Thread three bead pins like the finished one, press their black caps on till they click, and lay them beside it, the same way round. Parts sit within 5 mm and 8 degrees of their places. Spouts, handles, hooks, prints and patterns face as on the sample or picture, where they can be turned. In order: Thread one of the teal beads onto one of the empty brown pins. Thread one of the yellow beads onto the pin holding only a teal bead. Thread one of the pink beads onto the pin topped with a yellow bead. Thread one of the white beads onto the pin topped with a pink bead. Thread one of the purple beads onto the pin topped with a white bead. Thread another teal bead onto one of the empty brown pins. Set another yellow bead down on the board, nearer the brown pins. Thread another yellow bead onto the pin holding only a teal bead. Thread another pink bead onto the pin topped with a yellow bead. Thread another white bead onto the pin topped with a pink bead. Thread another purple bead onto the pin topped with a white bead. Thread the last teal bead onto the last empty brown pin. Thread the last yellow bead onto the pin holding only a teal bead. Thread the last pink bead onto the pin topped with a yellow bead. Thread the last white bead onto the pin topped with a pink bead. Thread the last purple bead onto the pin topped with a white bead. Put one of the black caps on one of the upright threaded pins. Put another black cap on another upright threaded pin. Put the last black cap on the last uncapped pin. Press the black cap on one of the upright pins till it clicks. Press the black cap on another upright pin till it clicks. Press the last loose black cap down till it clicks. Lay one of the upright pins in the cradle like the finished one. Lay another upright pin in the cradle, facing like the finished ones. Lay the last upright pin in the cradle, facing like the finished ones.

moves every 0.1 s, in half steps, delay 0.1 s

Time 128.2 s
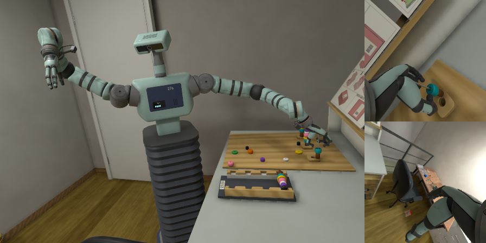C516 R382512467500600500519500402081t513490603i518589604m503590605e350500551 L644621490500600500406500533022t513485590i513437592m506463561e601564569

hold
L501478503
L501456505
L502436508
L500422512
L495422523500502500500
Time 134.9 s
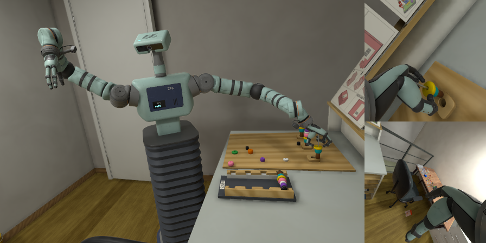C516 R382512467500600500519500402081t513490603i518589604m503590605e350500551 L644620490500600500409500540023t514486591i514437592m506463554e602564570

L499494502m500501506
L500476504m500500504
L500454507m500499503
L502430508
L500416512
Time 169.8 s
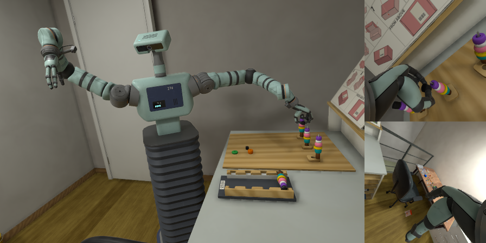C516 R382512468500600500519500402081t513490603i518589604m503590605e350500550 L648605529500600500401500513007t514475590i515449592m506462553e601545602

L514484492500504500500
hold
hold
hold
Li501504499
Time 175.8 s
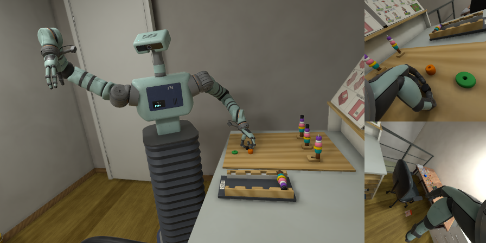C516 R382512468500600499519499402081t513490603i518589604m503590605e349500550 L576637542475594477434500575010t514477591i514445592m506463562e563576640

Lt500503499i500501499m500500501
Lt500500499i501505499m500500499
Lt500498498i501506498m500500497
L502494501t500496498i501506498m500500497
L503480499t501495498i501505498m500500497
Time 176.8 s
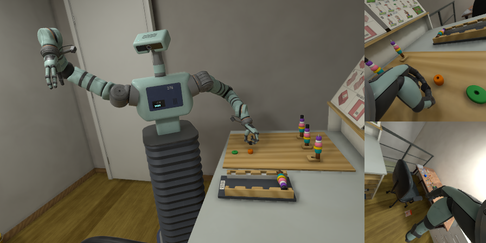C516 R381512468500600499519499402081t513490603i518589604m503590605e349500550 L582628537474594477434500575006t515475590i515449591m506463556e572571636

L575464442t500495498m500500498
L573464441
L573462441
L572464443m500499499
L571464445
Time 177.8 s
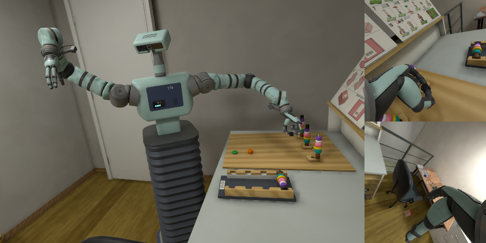C516 R382512468500600500519499402081t513490603i518589604m503590605e349500550 L623609505474594477434500575007t515475590i515449591m506462553e600552602

L571464445
L566466449
L548476459
L531484472501500498500
L514490488
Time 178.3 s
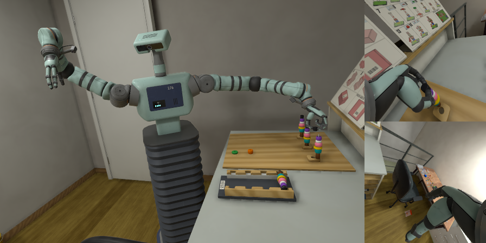C516 R382512467500600500519500402081t513490603i518589604m503590605e349500550 L641600491474594477434500575007t515475590i515449591m506462553e603555583

hold
hold
hold
hold
hold
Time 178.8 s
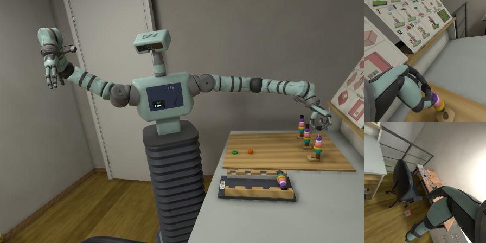C516 R382512468500600500519500402081t513490603i518589604m503590605e349500550 L643599489474594478434500575007t515475590i515449591m506462553e603556580

hold
hold
L498496503
hold
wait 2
L497508501
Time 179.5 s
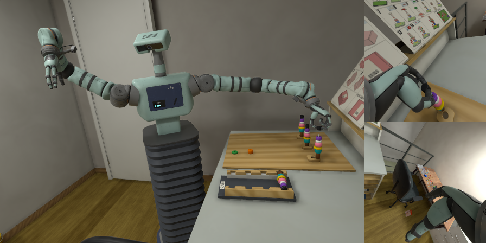C516 R382512468500600500519500402081t513490603i518589604m503590605e349500550 L643599489474594478434500575007t515475590i515449591m506462553e603556581

L495518501
L495520501
L497518501t500496499i500505498
L499514502t500499499i500502499
L499512502t500501500i500499500
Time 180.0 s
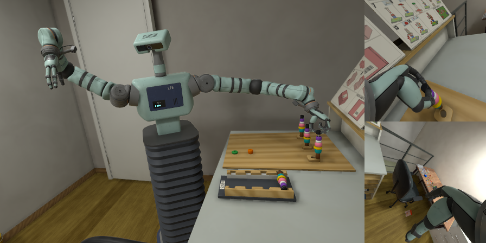C516 R382512467500600500519500402081t513490603i518589604m503590605e349500550 L643604489474594478434500575007t515475590i515449591m506462553e603559581

L499508502t500502500
Lt500503500i500498500
Lt500503501i500497500
Lt500504500i500496500
Lt499502500i499495500m500501503
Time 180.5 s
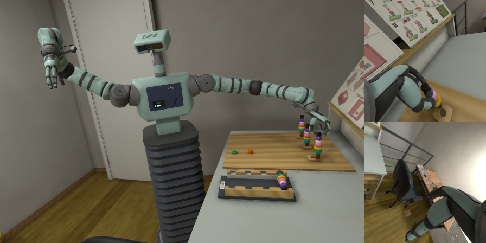C516 R382512467500600500519500402081t513490603i518589604m503590605e349500550 L643606489474594478434500575012t515478591i515446592m506462553e603560580

Lm500500505
L497494501m500500505
L499482502m500500505
L502470501499500497500m500501504
L501470498497498489500m500501504
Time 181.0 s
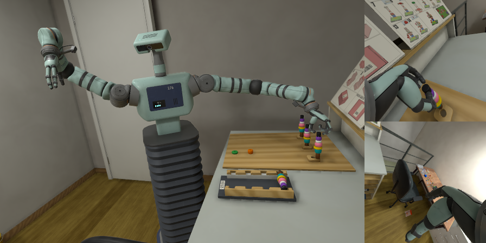C516 R382512467500600500519500402081t513490603i518589604m503590605e349500550 L643604489474594478434500575015t514480590i514442592m506463559e603559581

L501474494494498480500
L503478488492496474500
L505480484493496470500
L504482481492496467500
L504484481491494469500
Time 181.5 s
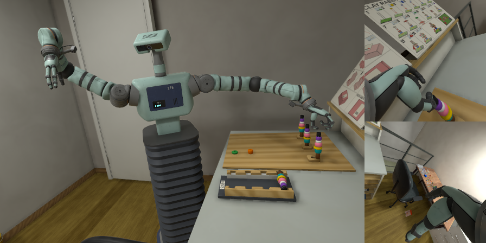C516 R382512468500600500519500402081t513490603i518589604m503590605e349500550 L645598486497596472434519573015t514480590i514442592m506464562e603555583

L503484483491496469500
L503484483492496467500
L503484483492494467500
L504484486492496471500
L502488492494498482500
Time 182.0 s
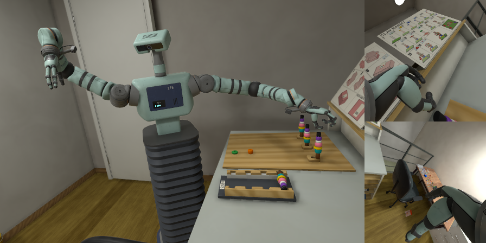C516 R382512467500600500519500402081t513490603i518589604m503590605e349500550 L647595480527590465440544567015t514480590i514442592m506464562e602562583

hold
hold
hold
Lt504498501i500497502m500500501
Lt522487502i499483506m499501512
Lt537472496i502460504m498476538
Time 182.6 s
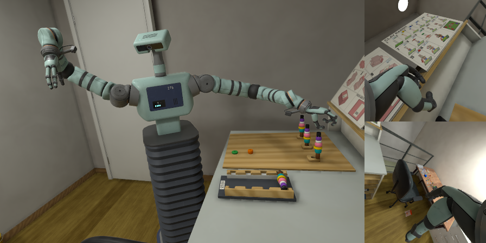C516 R382512467500600500519500402081t513490603i518589604m503590605e349500550 L647594480531588464442548566014t516479591i514440593m506464563e601566583

Lt538457484i503447491m498432537
Lt520450474i506460487m499414513
Lt499456472i507480488m500433490
Li506492493
Lt495489491i503499499
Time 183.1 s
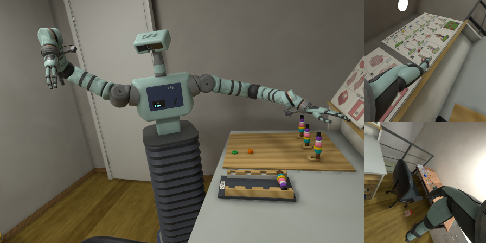C516 R382512467500600500519500402081t513490603i518589604m503590605e349500550 L647594480531588464442548566025t556420566i520385586m503380594e601566583

Lt496498500i500513507m500506503
Lt501502503i498533510m500527510
Lt501503504i498542503m501544506
Lt505505503i499534496m501542497
Lt502503502m500525494
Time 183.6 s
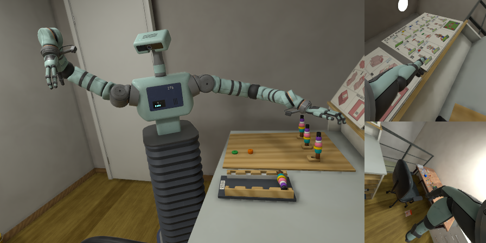C516 R382512467500600500519500402081t513490603i518589604m503590605e349500550 L648594480531588464442548566000t552417565i520421593m504411600e601566583

Li500507497
Lt500501501m500504498
hold
L499508502
L499528502
L500550500
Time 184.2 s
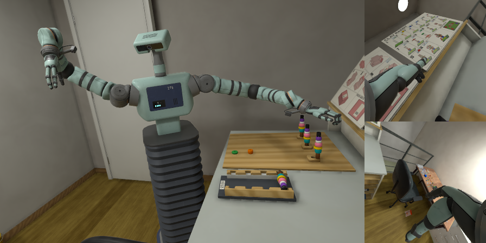C516 R382512467500600500519500402081t513490603i518589604m503590605e349500550 L647595480531588464442548566000t554419567i520432588m504429594e601566583

L500570500
L499576502
L499570502
L499552502
L497530501
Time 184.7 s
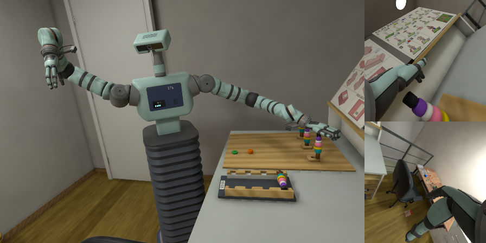C516 R382512467500600500519500402081t513490603i518589604m503590605e349500550 L648613480531588464442548566000t554419567i520432588m504429593e596578580

L499516502
L501512503
L501516503
L503520502
L506524501
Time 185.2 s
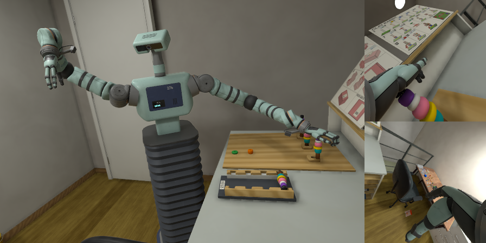C516 R381512468501600499519499402081t513490603i518589604m503590605e349500550 L647618480531588464442548566000t554419567i520432588m504429593e595581579

L508530502
L509532501
L510532499
hold
hold
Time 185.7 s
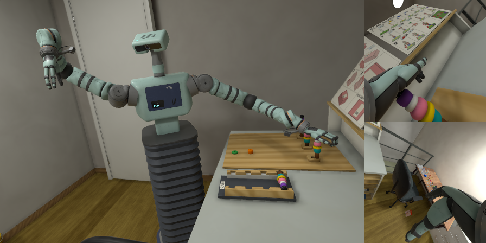C516 R380512468501600499519499402081t513490603i518589604m503590605e349500550 L647619481531589466442546567000t554419567i520432588m504429593e595580579

hold
L508512495
L507494497
L506470509492498498500
L505452526494496499500
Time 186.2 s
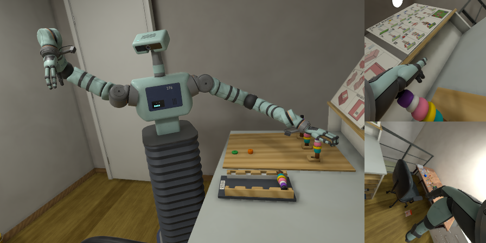C516 R381512468500600500519499402081t513490603i518589604m503590605e349500550 L647618480531589466442546567000t554419567i520432588m504429593e595580579

L509454559497496498500
L514466588497496498500e508464580
L517474599498496499500
L518482597500496500500
L523492593500496500500
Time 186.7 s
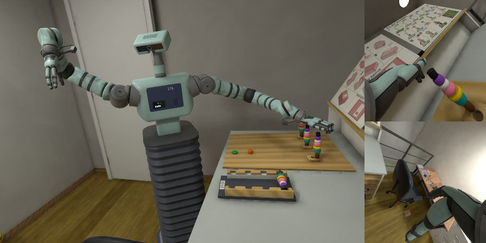C516 R382512468500600500519500402081t513490603i518589604m503590605e350501550 L651609498533588465440548564000t554419567i520432588m504429593e597572597

L523508586500494500500
L514520558500494500500
L506528529
L501518510501498498500
hold
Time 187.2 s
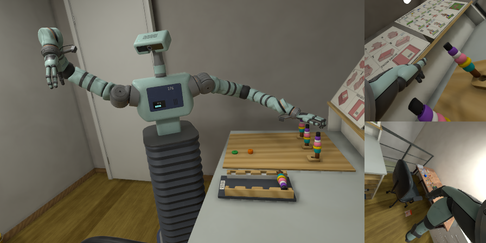C516 R382512468500600500519499402081t513490603i518589604m503590605e350501550 L656612517534587466437548561000t554419567i520432588m504429593e593571610

hold
L498498499
hold
hold
L500514500
L500528500
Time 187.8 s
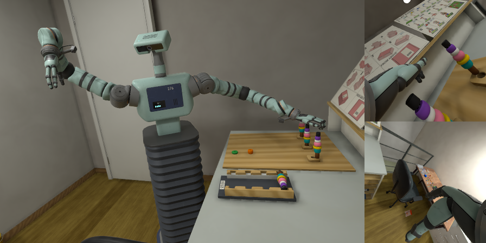C516 R382512468500600500519499402081t513490603i518589604m503590605e350500550 L656613517535587466438549561000t554419567i520432588m504429593e592572610

L500530500
L498526499
L500518500
L499512502
L499512502
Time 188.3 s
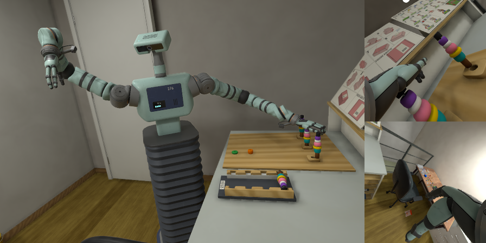C516 R382512468500600500519500402081t513490603i518589604m503590605e350501550 L656621517535587466437549561000t554419567i520432588m504429593e590578608

L501516503
L503520502
L506526501
L509530501
L511532502
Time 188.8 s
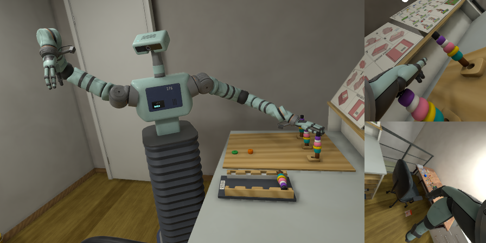C516 R380512468501600499519499402081t513490603i518589604m503590605e350500550 L655622517535588467438548562000t554419567i520432588m504429593e590578608

L511532502
L511532502
hold
hold
L508512498
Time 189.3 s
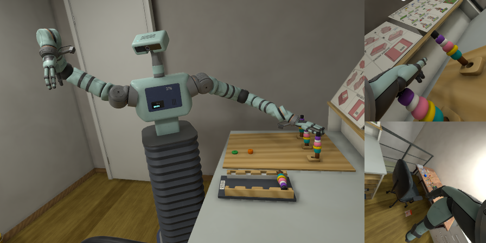C516 R380512468501600499519499402081t513490603i518589604m503590605e350500550 L655622518534589469437546562000t554419567i520432588m504429593e591577607

L507490500494498499500
L509468508492494498500
L510452527492490498500
L513454559497490498500e489472545
L520462587499490497500e488458554
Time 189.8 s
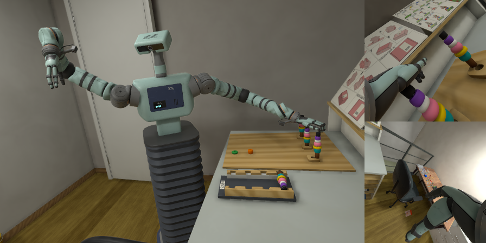C516 R383512467500600500519500402081t513490603i518589604m503590605e350501550 L657617520535588468434548559000t554419567i520432588m504429593e590575611

L525470597499490497500
L529478595500490500500
L525488574500490500500
L518494548500490500500
L510498522
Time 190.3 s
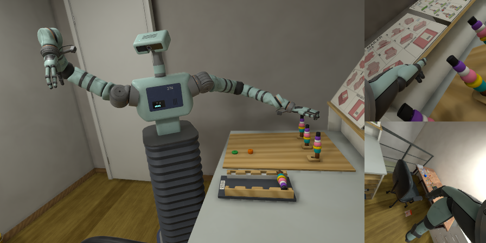C516 R381512468500600499519499402081t513490603i518589604m503590605e349500550 L663610545539588471430548552000t554419567i520432588m504429593e586565625

L502498504
hold
hold
L498496499500498500500
hold
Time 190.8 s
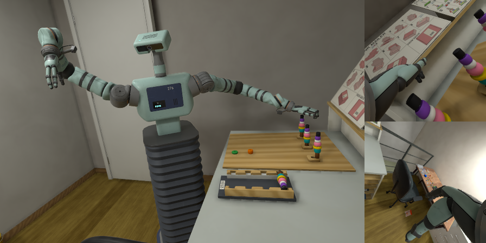C516 R382512468500600500519499402081t513490603i518589604m503590605e350500550 L665610548539588472428548550000t554419567i520432588m504429593e585564626

L500508500
L499524497
L499530497
L498526499
L500522500
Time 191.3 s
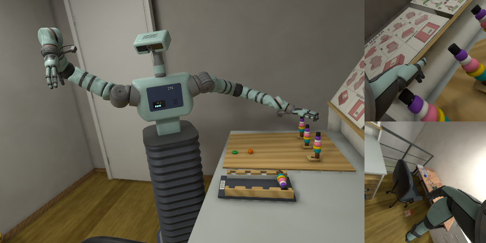C516 R382512468500600499519499402081t513490603i518589604m503590605e350500550 L665614547540588472428548550000t554419567i520432588m504429593e584569625

L500516500
L500512500
L500514500
L503518499
L507524500
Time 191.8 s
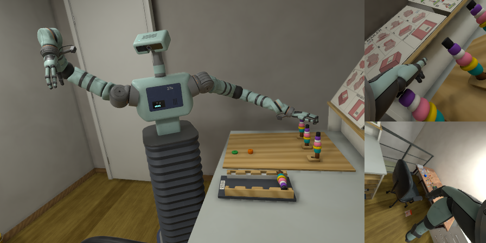C516 R381512468500600499519499402081t513490603i518589604m503590605e350500550 L665618547539588473428548550000t554419567i520432588m504429593e584571624

L510528499
L512532500
L512534503
hold
L512532503495500497500
